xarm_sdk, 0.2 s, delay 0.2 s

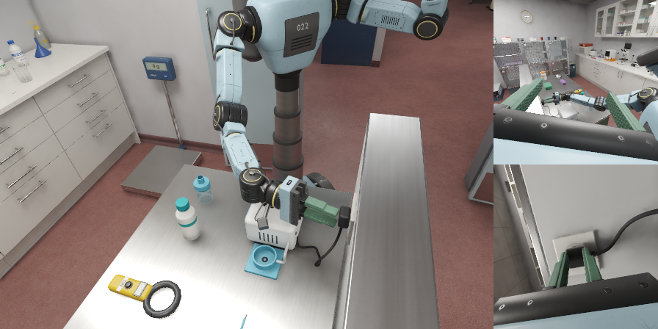R 724 -318 200, 85 52 -1, 0 -2 -100, 24. L 324 101 630, 26 -96 -7, -94 -24 -25, 110. Camera 1078 -641 763, -71 27 -65, 43 90 -9
right.set_servo_cartesian([724.0, -318.3, 200.2, -90.5, -1.0, -58.7])
right.set_gripper_position(187)
left.set_servo_cartesian([324.3, 100.8, 630.1, -105.8, -75.2, -149.6])
left.set_gripper_position(850)

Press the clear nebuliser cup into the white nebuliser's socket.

right.set_servo_cartesian([681.4, -312.6, 241.6, -97.9, -4.9, -51.6])
right.set_gripper_position(545)
left.set_servo_cartesian([324.5, 101.0, 630.1, -105.8, -75.2, -149.5])
